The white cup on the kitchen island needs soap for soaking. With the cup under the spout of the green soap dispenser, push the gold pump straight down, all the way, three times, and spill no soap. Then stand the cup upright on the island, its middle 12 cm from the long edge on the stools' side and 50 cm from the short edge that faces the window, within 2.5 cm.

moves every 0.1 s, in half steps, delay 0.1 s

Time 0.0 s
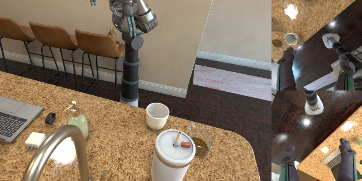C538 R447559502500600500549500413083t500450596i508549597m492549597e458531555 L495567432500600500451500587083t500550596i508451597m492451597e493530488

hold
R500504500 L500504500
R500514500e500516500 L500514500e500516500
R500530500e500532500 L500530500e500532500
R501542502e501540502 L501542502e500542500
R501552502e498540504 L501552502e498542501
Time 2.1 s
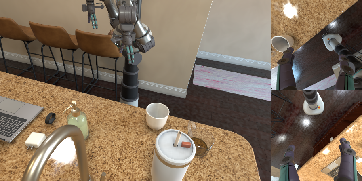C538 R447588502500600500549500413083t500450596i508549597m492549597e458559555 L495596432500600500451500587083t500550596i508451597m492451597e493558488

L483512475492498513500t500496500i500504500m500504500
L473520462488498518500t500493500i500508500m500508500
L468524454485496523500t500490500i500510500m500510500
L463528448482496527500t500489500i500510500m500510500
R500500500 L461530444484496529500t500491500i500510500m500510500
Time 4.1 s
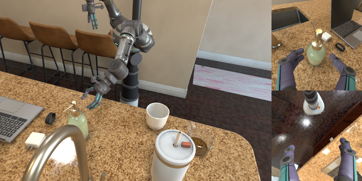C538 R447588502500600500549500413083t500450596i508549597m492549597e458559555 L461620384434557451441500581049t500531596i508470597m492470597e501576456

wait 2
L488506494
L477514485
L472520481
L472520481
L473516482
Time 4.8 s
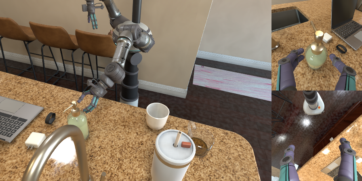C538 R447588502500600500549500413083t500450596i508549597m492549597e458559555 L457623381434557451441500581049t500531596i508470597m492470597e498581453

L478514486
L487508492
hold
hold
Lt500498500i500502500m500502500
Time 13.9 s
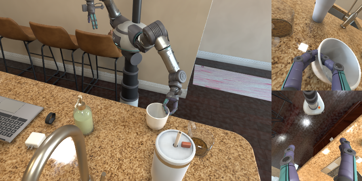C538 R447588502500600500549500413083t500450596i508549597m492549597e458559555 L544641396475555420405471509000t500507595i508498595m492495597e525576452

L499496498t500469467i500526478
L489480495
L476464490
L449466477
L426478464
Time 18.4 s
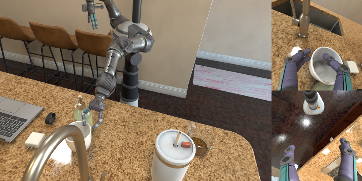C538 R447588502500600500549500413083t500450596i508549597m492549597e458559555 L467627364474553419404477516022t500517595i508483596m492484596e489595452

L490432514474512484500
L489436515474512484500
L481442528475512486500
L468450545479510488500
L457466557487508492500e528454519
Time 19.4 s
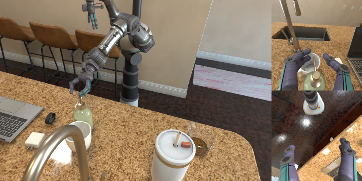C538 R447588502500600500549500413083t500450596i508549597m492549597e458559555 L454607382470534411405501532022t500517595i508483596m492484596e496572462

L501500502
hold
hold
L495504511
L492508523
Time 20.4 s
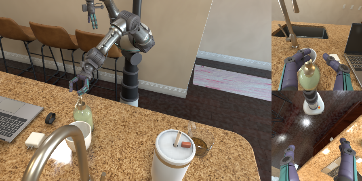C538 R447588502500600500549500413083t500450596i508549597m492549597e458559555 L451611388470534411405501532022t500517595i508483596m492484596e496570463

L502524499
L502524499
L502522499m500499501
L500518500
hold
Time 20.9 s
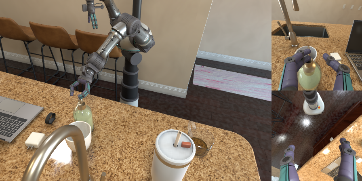C538 R447588502500600499549500413083t500450596i508549597m492549597e458559555 L451615388470533411405501532022t500517595i508483596m492484596e496572461

hold
hold
Lm500498501
hold
hold
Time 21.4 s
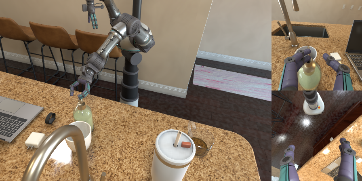C538 R447588502500600499549500413083t500450596i508549597m492549597e458559555 L451615388470533410405501532022t500517595i508483596m492484596e496573461

hold
L502502499
L500492500
L500482500
L500478500m500497501
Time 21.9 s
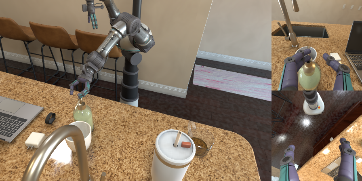C538 R447588502500600500549500413083t500450596i508549597m492549597e458559555 L451613388470534411405501532022t500517595i508483596m492484597e496572462

L500482500
L500486500m500498501
L501496502m500501500
L501506502m500502499
L502516499
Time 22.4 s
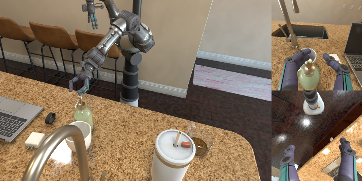C538 R447588502500600500549500413083t500450596i508549597m492549597e458559555 L451610388470534411405501532023t500517595i508483596m492482598e496570464

L502520499
L500522500
L500524500
L499522498
L499518498
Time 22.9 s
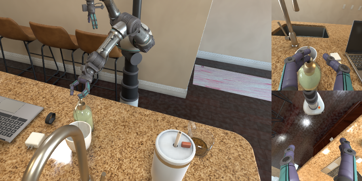C538 R447588502500600499549500413083t500450596i508549597m492549597e458559555 L452614388470534411405501532023t500517595i508483596m492483596e497572461

hold
Lm500500501
L500512500
hold
hold
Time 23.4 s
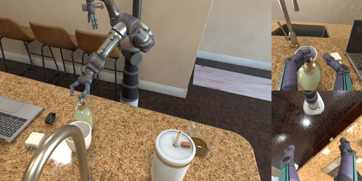C538 R447588502500600499549500413083t500450596i508549597m492549597e458559555 L451615388470533410405501532023t500517595i508483596m492483597e496572461

hold
hold
hold
hold
hold
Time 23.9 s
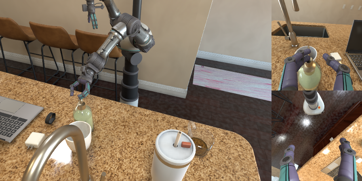C538 R447588502500600499549500413083t500450596i508549597m492549597e458559555 L451615388470533410405501532023t500517595i508483596m492483597e496572461

L499502498
L500492500
L500482500m500500501
L500478500
L500482500501500502500
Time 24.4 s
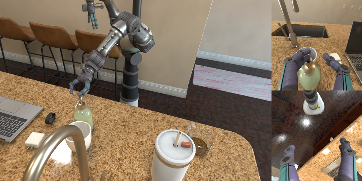C538 R447588502500600500549500413083t500450596i508549597m492549597e458559555 L451612388470534411405501532023t500517595i508483596m492483597e496571462

L498488501
L500496500m500500499
L500504500
L500514500
L500522500
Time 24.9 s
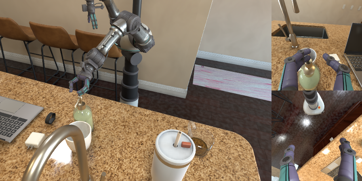C538 R447588502500600500549500413083t500450596i508549597m492549597e458559555 L451611388470534411405500532023t500517595i508483596m492483597e496570463

L500522500
L502524499
L502522499
L500518500
L500514500m500499501
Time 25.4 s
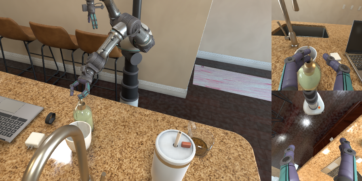C538 R447588502500600499549500413083t500450596i508549597m492549597e458559555 L451615388470533411405501532022t500517595i508483596m492484596e497572461

hold
hold
hold
L502514499
L500518497m500499501
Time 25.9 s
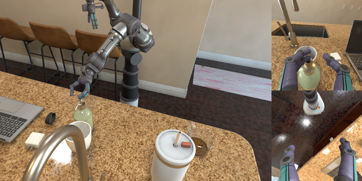C538 R447588502500600499549500413083t500450596i508549597m492549597e458559555 L451615388470533411405501532022t500517595i508483596m492483596e497573461

hold
hold
Lm500499502
hold
hold
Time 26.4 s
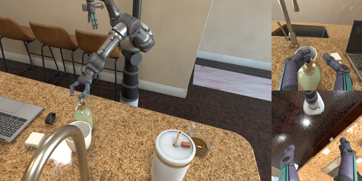C538 R447588502500600499549500413083t500450596i508549597m492549597e458559555 L451615388470533410405501532022t500517595i508483596m492484596e497573460

L500518497
L500512497
L499494498m500498501
L500476497
L502464496504498502500
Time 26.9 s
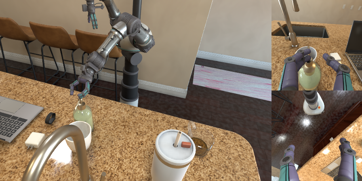C538 R447588502500600499549500413083t500450596i508549597m492549597e458559555 L451613388470534411405501532022t500517595i508483596m492484597e497572461

L510464486508496504500
L521476471514494510500m500499500
L527488459519492513500m500500499
L525494453519490516500m500501499
L525496453520490518500
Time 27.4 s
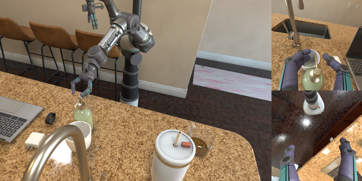C538 R447588502500600500549500413083t500450596i508549597m492549597e458559555 L456607381472542413404490527023t500517595i508483596m492483597e495571463

L534506447524490517500
L538518444526490516500
L536546450521490512500
L527574462513494508500
L517584476
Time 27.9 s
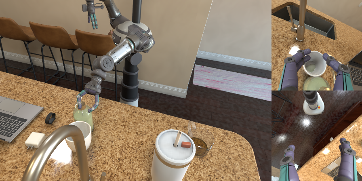C538 R447588502500600500549500413083t500450596i508549597m492549597e458559555 L465615367473554421405472514023t500517595i508483596m492483597e506584449

L511580485
L506564491
L504546495
L502524496
L502508499
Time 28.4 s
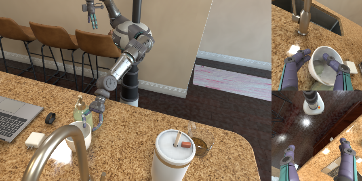C538 R447588502500600500549500413083t500450596i508549597m492549597e458559555 L467632364472555421405471513023t500517595i508483596m492483597e505595445

hold
hold
hold
hold
L498518501
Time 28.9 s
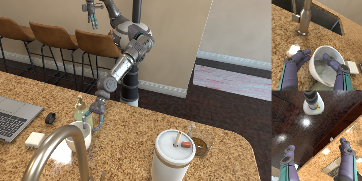C538 R447588502500600500549500413083t500450596i508549597m492549597e458559555 L467632364472555421405471513023t500517595i508483596m492483597e505596445

L500536503i500501500m500502500
L501540502t500496500i500504500m500505500
L501534502m500505500
L501520502i500504500m500505500
Lt500496500i500504500m500505500
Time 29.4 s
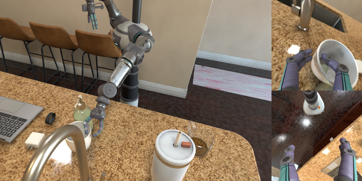C538 R447588502500600500549500413083t500450596i508549597m492549597e458559555 L467641364472555421405471513016t500514595i508486596m492487597e503599445

Li500504501m500505500
L500500500t500496501i500504501m500505500
Lt500496501i500505500m500505500
Lt500496501i500506500m500506500
Lt500494500i500506500m500501500
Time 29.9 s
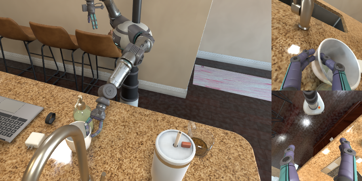C538 R447588502500600500549500413083t500450596i508549597m492549597e458559555 L467641364472555421405471513005t500509596i508492597m492493597e503600445

Lt500498499m500502499
Lt500483489i500512493m500515492
Lt500471476i500521484m500526482
L503496500t500467464i500527476m500532474
L510480500t500468465i500525478
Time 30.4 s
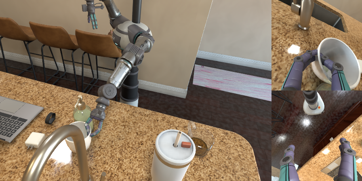C538 R447588502500600500549500413083t500450596i508549597m492549597e458559555 L467641364472555421405471513000t500506595i508498595m492495597e503600445

L524464500i500525479
L553466499t500469466
L576480503t500469467e539450507
L575494520
L567496533
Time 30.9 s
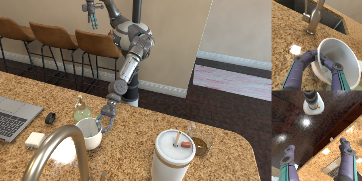C538 R447588502500600500549500413083t500450596i508549597m492549597e458559555 L479636364472555421405471513000t500505595i508498595m492495596e510591445

L569496542501498502500
L577496551
L584496561500498500500
L585496565
L583498566500498500500
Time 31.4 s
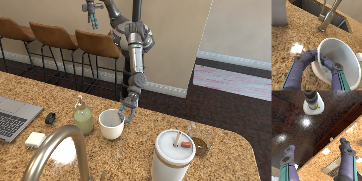C538 R447588502500600500549500413083t500450596i508549597m492549597e458559555 L500635378473555421405471512000t500505595i508498595m492495596e504577454

L583500566
L579502564
L573508559
L563514551
L546514538
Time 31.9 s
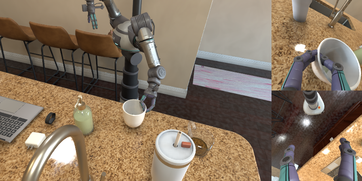C538 R447588502500600500549500413083t500450596i508549597m492549597e458559555 L521636395474555421405471511000t500505595i508498595m492495596e510570458

L529512524
L514506512i500525480m500531473
hold
hold
L500508500500498497500
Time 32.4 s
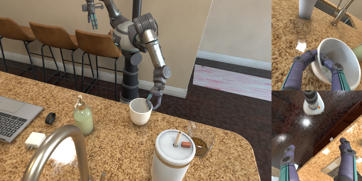C538 R447588502500600500549500413083t500450596i508549597m492549597e458559555 L526638399474555421405471511000t500505595i508498595m492495596e514570457

L500516500501500494500t500473477i500520486m500526482
L498514501t500489494i500508496m500510495
L498506501500500500500t500501500i500499500m500500501
Lm500499500
hold
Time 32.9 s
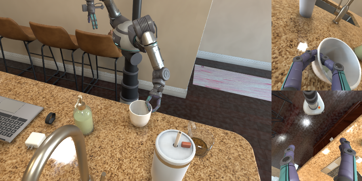C538 R447588502500600500549500413083t500450596i508549597m492549597e458559555 L526641399476556421404474511001t500508596i508496596m492493597e513572456

L500500500t500500499i500500499m500500499
Lt500502499i500498499m500498499
Lt500507500i500491500m500493499
Lt500511501i500487501m500490500
Lt500504501i500494501m500497500
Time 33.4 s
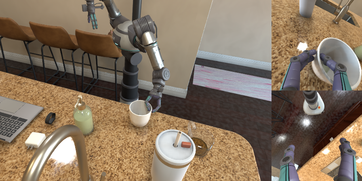C538 R447588502500600500549500413083t500450596i508549597m492549597e458559555 L526641399475556421404474511010t500512595i508492595m492489596e513572455

L500486500t500502501i500496501m500498501
L500466500t500501500i500498500m500498500
L508442497498500497500t500505500i500494500m500494500
L520426493496500491500t500509500i500491500m500491500
L538424485492500486500t500511500i500489500m500489500
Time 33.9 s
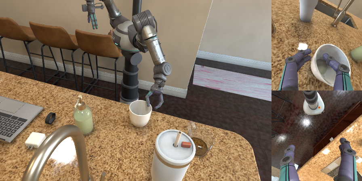C538 R447588502500600500549500413083t500450596i508549597m492549597e458559555 L527632399476556420404476511024t500519596i508483596m492483597e513568459

L557428480489498478500t500512500i500488500m500489500e489492512
L562434476488498476500t500512500i500488500m500488500e488502501
L557442477489500478500t500511500i500488500m500488500
L547454484490500483500t500511500i500488500m500488500
L534468489494498487500t500511500i500488500m500488500
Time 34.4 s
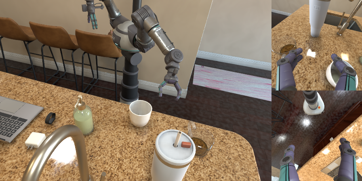C538 R447588502500600500549500413083t500450596i508549597m492549597e458559555 L542615393487552415401495512059t500536596i508466597m492466597e512564463

L517482493495500493500t500512500i500488500m500489500
L508492497498500497500i500491500m500491500
hold
Li500498500
hold
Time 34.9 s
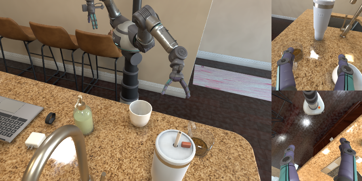C538 R447588502500600500549500413083t500450596i508549597m492549597e458559555 L545611392490550414401500512083t500549596i508451597m492451597e514564463

hold
hold
hold
hold
hold
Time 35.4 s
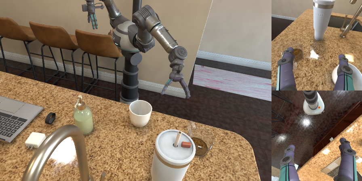C538 R447588502500600500549500413083t500450596i508549597m492549597e458559555 L545611392490550414401500512083t500550596i508451597m492451597e514564463

hold
hold
hold
hold
hold
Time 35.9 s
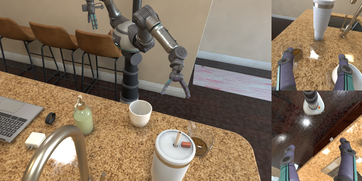C538 R447588502500600500549500413083t500450596i508549597m492549597e458559555 L545611392490550414401500512083t500550596i508451597m492451597e514564463

hold
hold
hold
hold
hold
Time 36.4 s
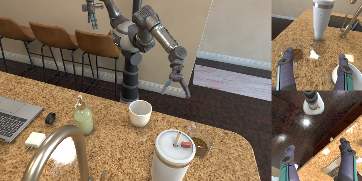C538 R447588502500600500549500413083t500450596i508549597m492549597e458559555 L545611392490550414401500512083t500550596i508451597m492451597e514564463

done
